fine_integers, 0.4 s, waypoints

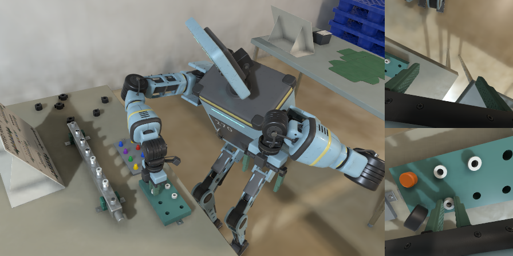R 536 -43 43, -1 0 -100, 27 96 0, 20. L 382 290 257, 0 1 -100, 0 100 1, 110. Base. Camera 1110 589 994, -62 -51 -60, -68 73 8
53562,-4326,4310,-4229,-31069,26,2004,38176,29041,25662,-1,-31396,-88,11000,0,0,0

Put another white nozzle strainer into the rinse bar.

55789,-5240,9540,-4347,-31017,-114,1605,38196,29030,25698,7,-31404,21,11000,-26,-33,0
